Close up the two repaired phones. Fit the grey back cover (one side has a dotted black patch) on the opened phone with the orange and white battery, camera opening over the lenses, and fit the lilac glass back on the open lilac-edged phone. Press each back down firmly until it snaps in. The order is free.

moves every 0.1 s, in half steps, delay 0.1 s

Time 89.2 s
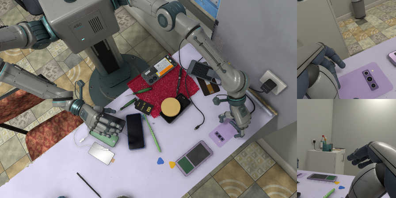C570 R451713303581559495536444426093t515490622i521603619m504605623r487605619l472601598e345642348 L560740297470593481438496578039t515492616i515413617m507463587r491469579l482468571e508682394

L498532500
L500528500
L500526502
L500534502
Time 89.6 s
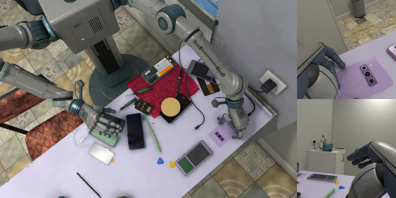C570 R451712304581558495536444426093t515490622i521603619m504605623r487605619l472601598e345642348 L560743297470593480438497578038t515492616i516414617m507463587r491469579l482468571e508685393

Li499499500
L498534500
hold
Li498498500
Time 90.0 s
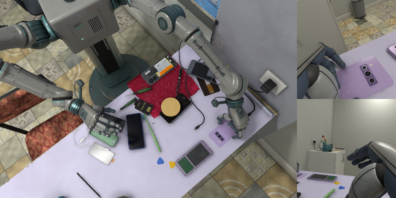C570 R450712304581558495536443426093t515490622i521603619m504605623r487605619l472601598e345642348 L560743297470593480438497578038t516492616i516414616m507463587r491469579l482468571e508685393

hold
L500528500t498500501
L500524500505500503500
hold
Li498498500
L498524502504500501500
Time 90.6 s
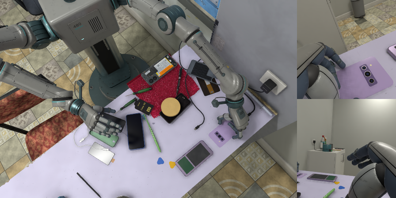C570 R450713304581558495536444426093t515490622i521603619m504605623r487605619l472601598e345643348 L560743297469593480438496578038t515492616i515414616m507463587r491469579l482468571e508686393

hold
L500524500i498498501
R502502498
hold
